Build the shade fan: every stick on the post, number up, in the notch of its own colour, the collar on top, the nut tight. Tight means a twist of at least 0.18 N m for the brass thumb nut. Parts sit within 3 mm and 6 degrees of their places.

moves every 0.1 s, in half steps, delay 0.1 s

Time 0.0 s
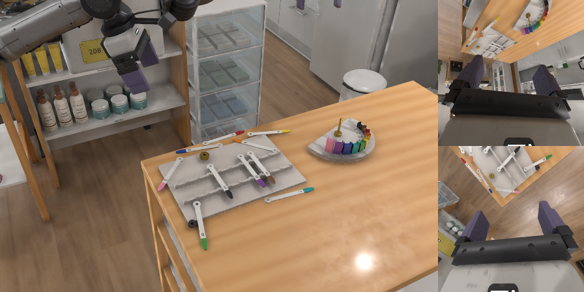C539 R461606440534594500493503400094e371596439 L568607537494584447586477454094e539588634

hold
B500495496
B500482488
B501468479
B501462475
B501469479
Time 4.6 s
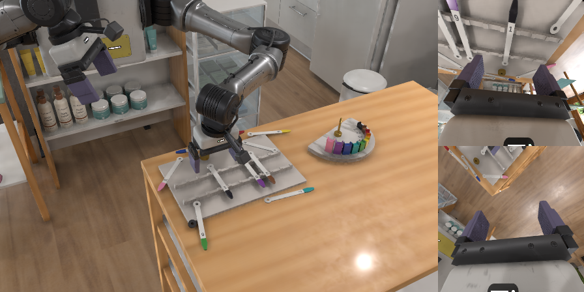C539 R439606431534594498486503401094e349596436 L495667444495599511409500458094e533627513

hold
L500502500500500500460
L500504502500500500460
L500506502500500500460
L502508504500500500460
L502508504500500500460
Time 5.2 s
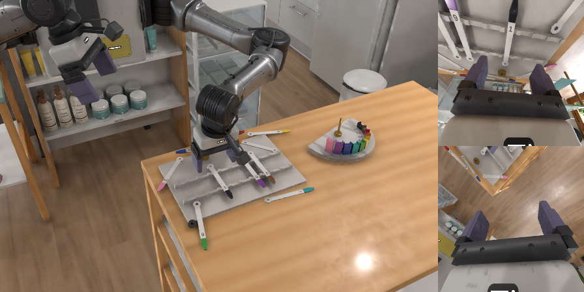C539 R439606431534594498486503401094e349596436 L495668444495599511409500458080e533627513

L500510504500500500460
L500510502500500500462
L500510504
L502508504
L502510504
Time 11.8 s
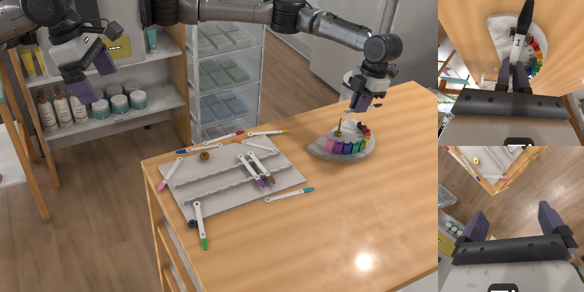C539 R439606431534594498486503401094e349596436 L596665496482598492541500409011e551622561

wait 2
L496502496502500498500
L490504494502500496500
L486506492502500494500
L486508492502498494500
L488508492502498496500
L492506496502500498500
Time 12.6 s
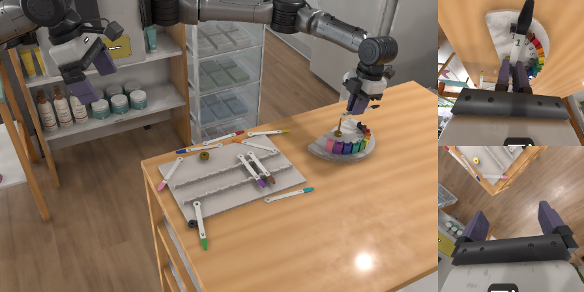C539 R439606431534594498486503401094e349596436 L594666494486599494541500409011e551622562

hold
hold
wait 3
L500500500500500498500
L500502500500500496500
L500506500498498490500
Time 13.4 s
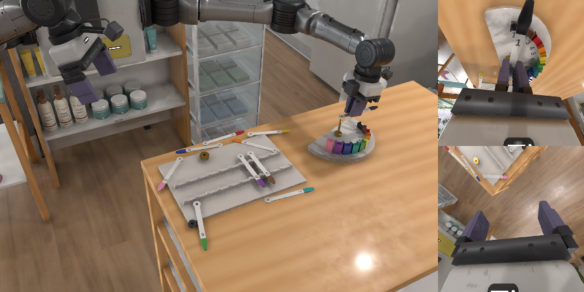C539 R439606431534594498486503401094e349596436 L593667494487599494541500409011e551622563

L500508500498498486500
L498510502495500482500
L496516500495502480500
L498516500
L498516498500500498500
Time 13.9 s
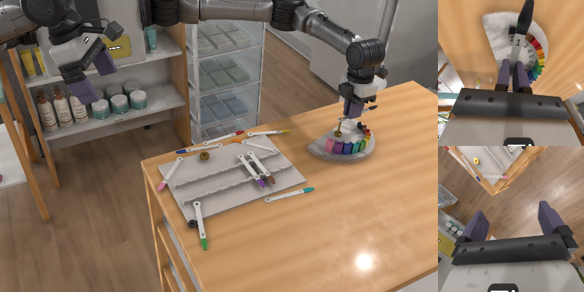C539 R439606431534594498486503401094e349596436 L592669494501600492541492409011e551622569

L500512498502500504500
L500508498
hold
L500502498500500502500
hold
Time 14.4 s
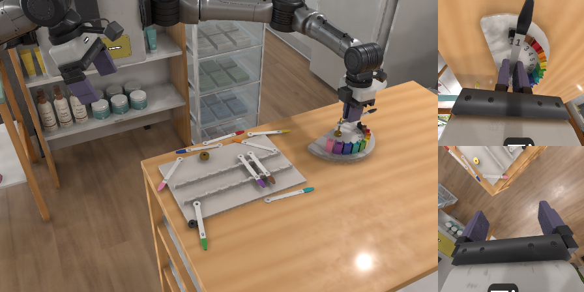C539 R439606431534594498486503401094e349596436 L593672494501600492541493409011e551623568

hold
L498504500500498502500
L500510500500498504500
L500520498502500510500
L500526498502500512500
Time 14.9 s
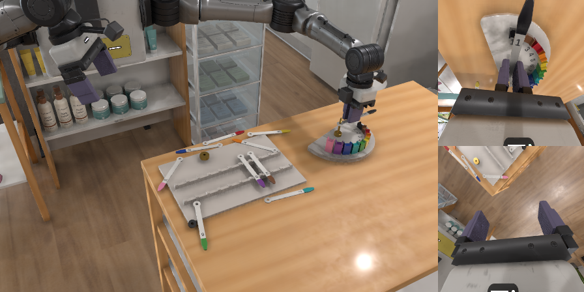C539 R439606431534594498486503401094e349596436 L593673494498600493542494409011e551623567

L500528498502500512500
L500528500502500508500
L500522500
L500514500500498502514
L500506500500500502509
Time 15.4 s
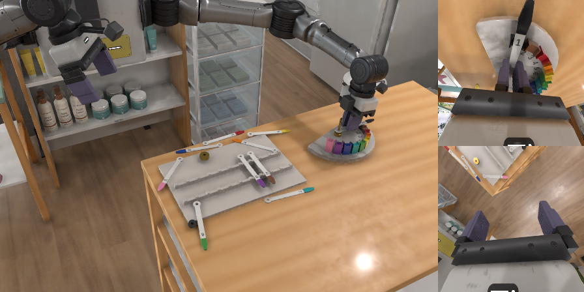C539 R439606431534594498486503401094e349596436 L593679494490599495542499409011e551626563

hold
hold
L500500500
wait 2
L500492500
L500480500
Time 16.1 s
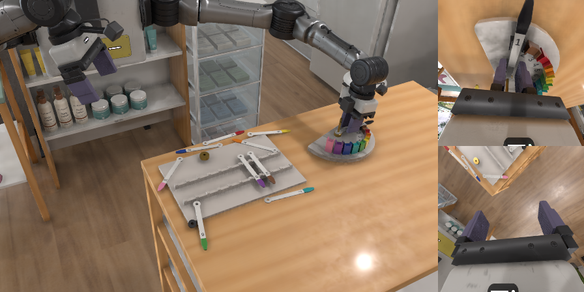C539 R439606431534594498486503401094e349596436 L593680494489599495542500409020e551626562

L500464500
L500452500
L498444498
L492444494500506498500
L467456483498520496500
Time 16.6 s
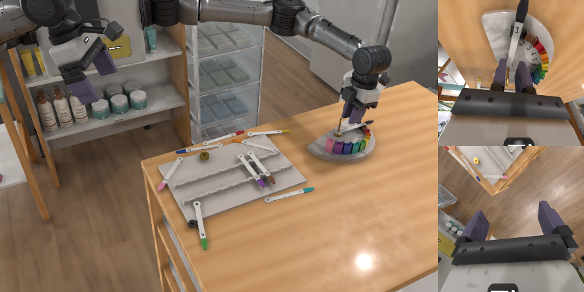C539 R439606431534594498486503401094e349596436 L592672494489599495542500409020e551624563

L443474470496536492500
L417492455496554490500e500490506
L398502443496566486500e500496494
L388506437498572488500e499502476
L386510440502572490500
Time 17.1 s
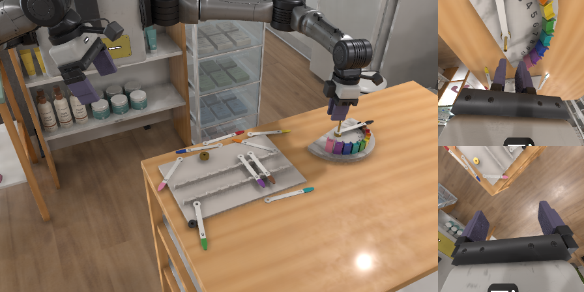C539 R439606431534594498486503401094e349596436 L579664486494600495512495401020e551621564

L388508439506572494500
L388508441510574498500
L386508442512574502500
L386508442512572506500
L390508443510568510500e477506415
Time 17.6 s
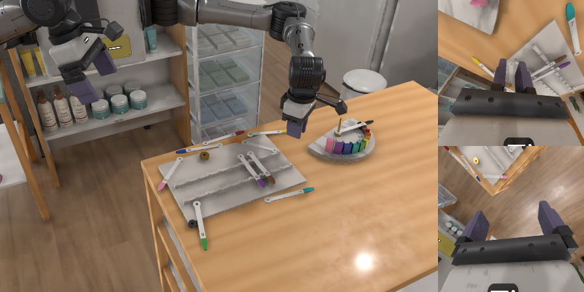C539 R439606431534594498486503401094e349596436 L546666469499600502442501419020e549624550

L398508449510562512500e476502421
L423504460506548508500
L451502476502530506500
L480500489500514502500
L494502496
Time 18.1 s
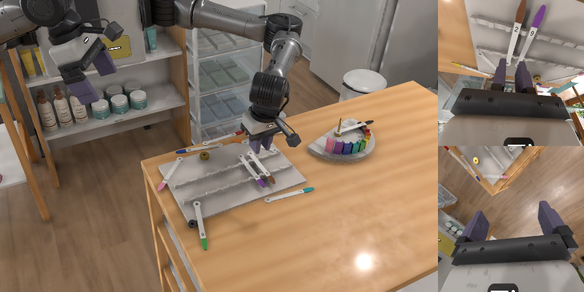C539 R439606431534594498486503401094e349596436 L523668457495599511410500455020e544625532

L500502500500500500500
L500500500
hold
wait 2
L502512504
L504526508
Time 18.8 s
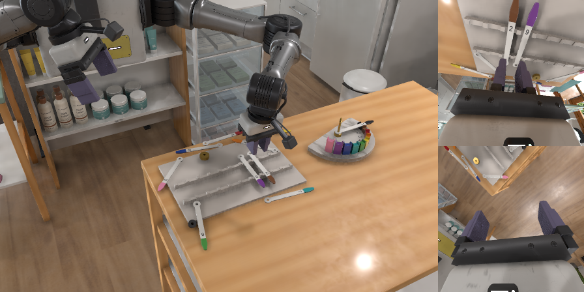C539 R439606431534594498486503401094e349596436 L522668457495599511410500457020e543625531

L504544512
L504552512
L502550510
L502540504
L500524502
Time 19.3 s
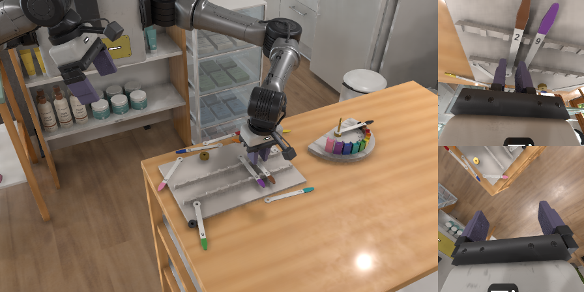C539 R439606431534594498486503401094e349596436 L524679459495599511410500457020e544630534

L500512500
hold
L500502500
L500502500500500500480
hold
hold
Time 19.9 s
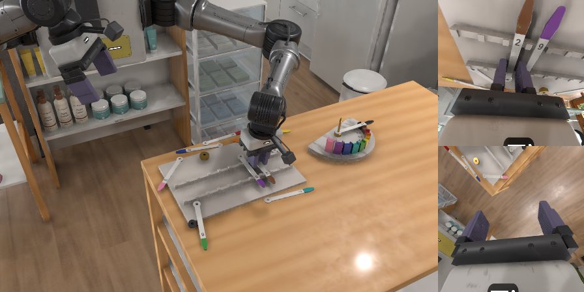C539 R439606431534594498486503401094e349596436 L524682459495599511410500457020e544631534

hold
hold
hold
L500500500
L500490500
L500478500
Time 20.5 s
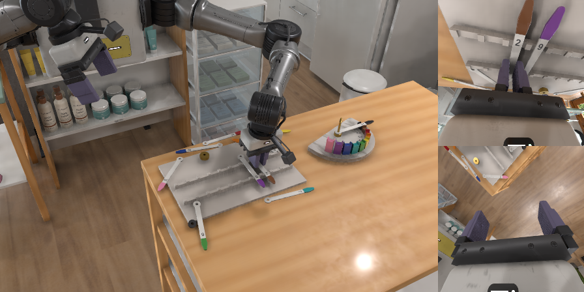C539 R439606431534594498486503401094e349596436 L524682459495599511410500457011e544631534

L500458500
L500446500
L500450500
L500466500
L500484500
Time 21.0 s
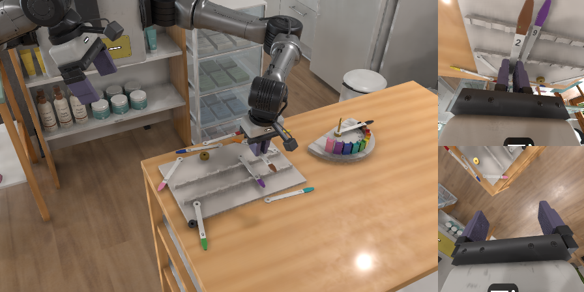C539 R439606431534594498486503401094e349596436 L524671459495599511410500457012e544628534

hold
hold
hold
L514498508500492500500e504490508
L532496515498482498500
L565492528496468494500
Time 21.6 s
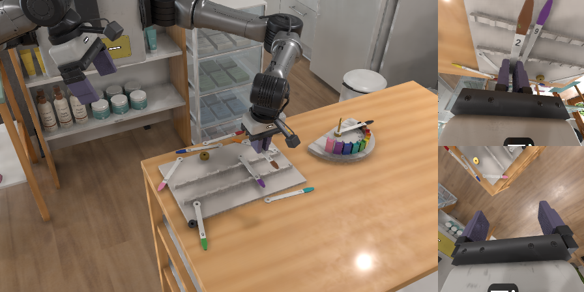C539 R439606431534594498486503401094e349596436 L525669460495599511411500454011e545626535

L587492539494456492500
L606488547492446494500
L612488551492442494500
L614488550492442498500
L614490550492440500500
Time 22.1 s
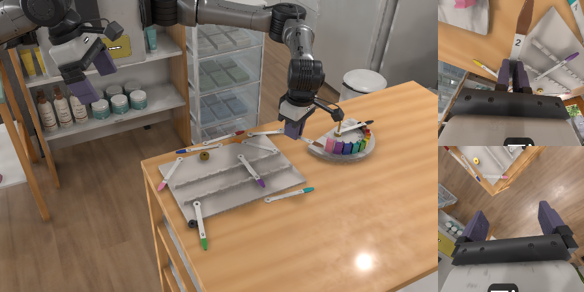C539 R439606431534594498486503401094e349596436 L550667471497600502439500420011e549624550

L614488550494440504500e507486544
L612486551498442508500
L612486553502442510500
L606490551504444510500
L591494545506450510500
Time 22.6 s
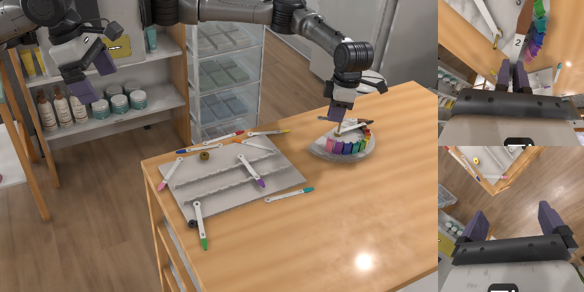C539 R439606431534594498486503401094e349596436 L580664485490600497489496401011e551622560

L573500536506460508500
L545510521504476502500
L520516507502490500500
L506518500
L502514500
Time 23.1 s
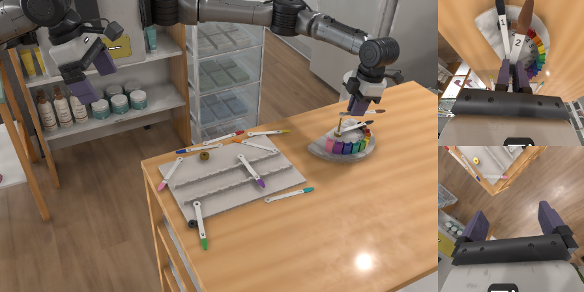C539 R439606431534594498486503401094e349596436 L593665491486599498515500401011e551622558

L500508500
L500504500
hold
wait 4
L498500500
L498502500500500498500
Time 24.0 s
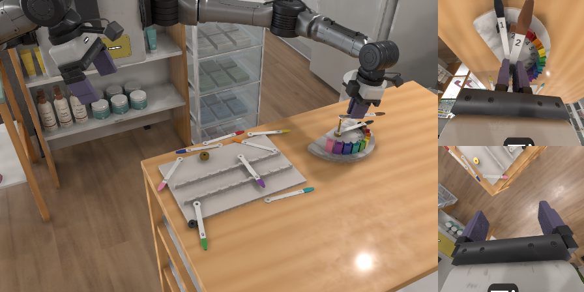C539 R439606431534594498486503401094e349596436 L594667491487599498514500401011e550623557

L500506500498500492500
L498508502494500486500
L496512502490500484500
L496516500489500482500
L498516498
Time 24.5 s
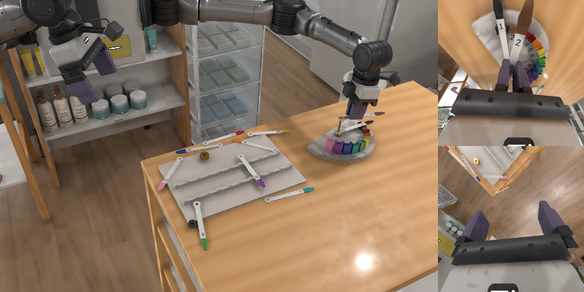C539 R439606431534594498486503401094e349596436 L593668491495600494514495401011e551623563

L498516500
L500514498502500502500
L500508498502500504500
L500504498502500504500
hold
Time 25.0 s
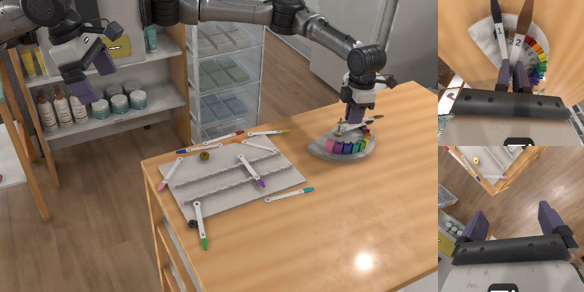C539 R439606431534594498486503401094e349596436 L593672491499600492514492401011e551624564

hold
hold
L500504500500500502500
L500508500502500504500
L500516500506498508500
L500522500506498512500
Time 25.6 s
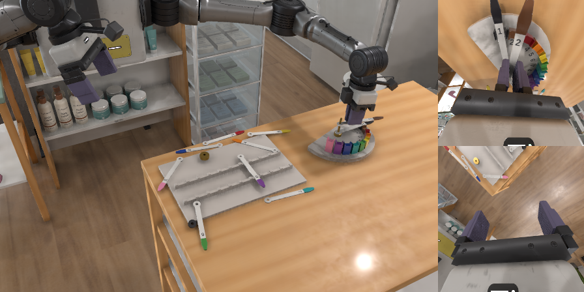C539 R439606431534594498486503401094e349596436 L593673491496600493514494401011e551624563

L500528498506500510500e497506474
L500526498504500508500e497502480
L500520500
L500512500500500502515
L500506500500500500509
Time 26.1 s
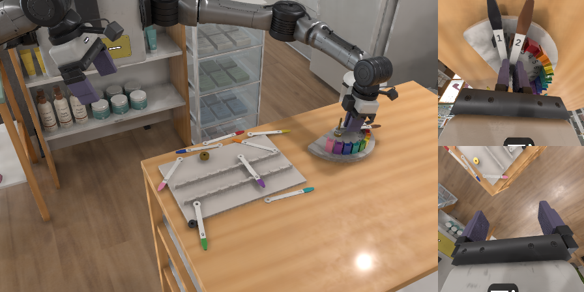C539 R439606431534594498486503401094e349596436 L593678491488599498515500401011e550626558

hold
hold
hold
hold
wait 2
L500492500
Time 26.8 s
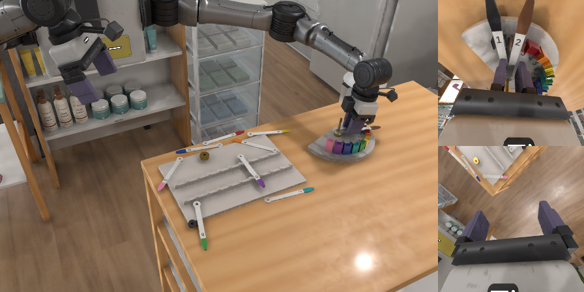C539 R439606431534594498486503401094e349596436 L593679491488599498515500401020e550626558

L500482500500500500497
L500464500
L500452500
L496446500
L484448498502498500500
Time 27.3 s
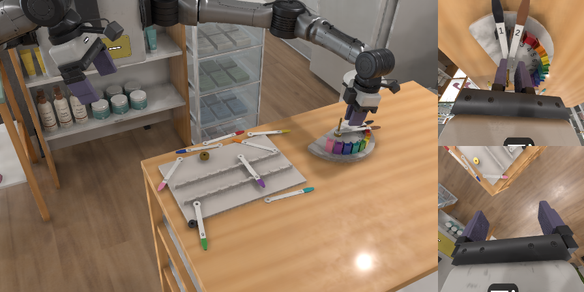C539 R439606431534594498486503401094e349596436 L593673491488599498515499401018e550624558

L458462497500496496500
L430478496498494494500
L402496497496490488500
L386506494492488484500
L376512494489488482500
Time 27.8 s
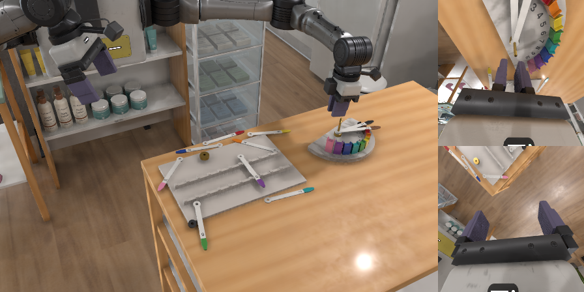C539 R439606431534594498486503401094e349596436 L577664490496600495520496402017e551621568

L374514494490488484500
L372516494490488490500
L372516494492486498500e500498504
L370516494498486506500e502500486
L368514494502488514500
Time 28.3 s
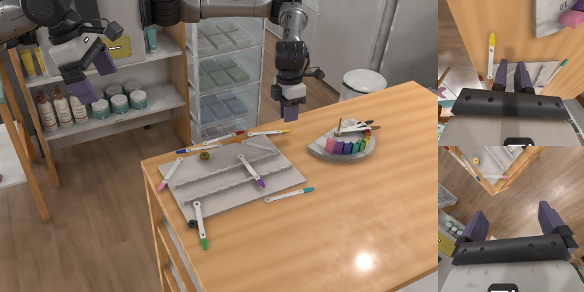C539 R439606431534594498486503401094e349596436 L544668489506599487531486406017e551621576

L366516496507490520500
L368516498509490522500
L374516498509490520500
L382514498506490516500
L412510497504492510500
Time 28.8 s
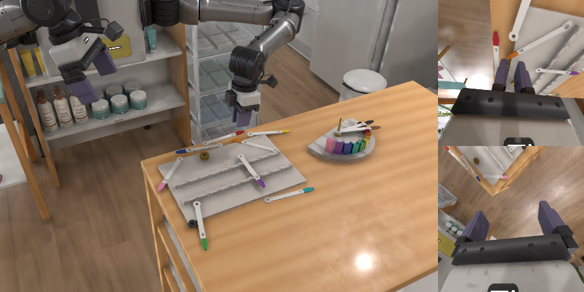C539 R439606431534594498486503401094e349596436 L513671488494600492540496409017e551625566

L444506498504494504500e497506464
L474504499502498502500e499496482
Le500496494
hold
hold
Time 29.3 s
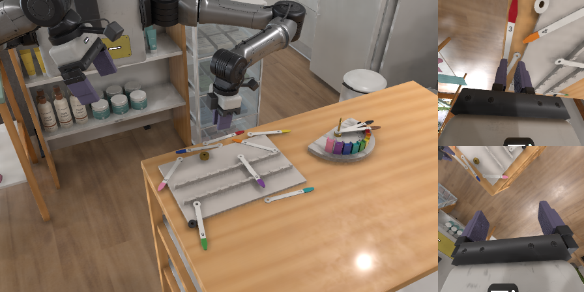C539 R439606431534594498486503401094e349596436 L500673488489599495544500410017e550626558

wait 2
L498512502500500502507
L496526506498500504500
L494542510498498504500
L494552510498498504500
L494548506
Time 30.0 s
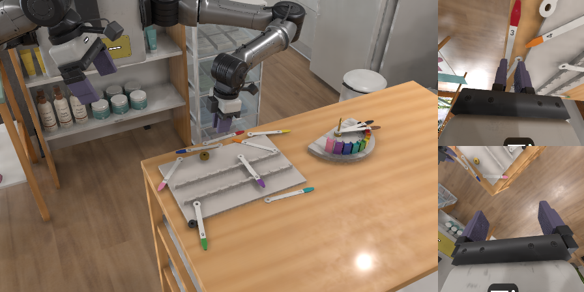C539 R439606431534594498486503401094e349596436 L499678489487599494545500411020e550628560

L498538504498500502500
L500524502
L500512500
L500504500
hold
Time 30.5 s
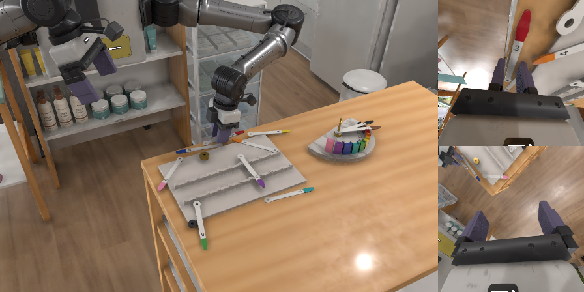C539 R439606431534594498486503401094e349596436 L499686490486599493545500411024e550631561

L500502500500500500476
hold
hold
hold
hold
hold
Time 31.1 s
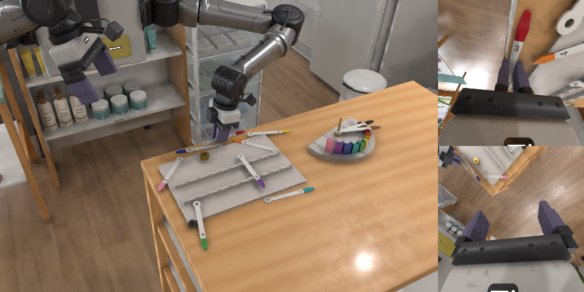C539 R439606431534594498486503401094e349596436 L499686490486599493545500411011e550631561

L500500500
L500492500
L500478500
L500458500
L500446500
L500452498
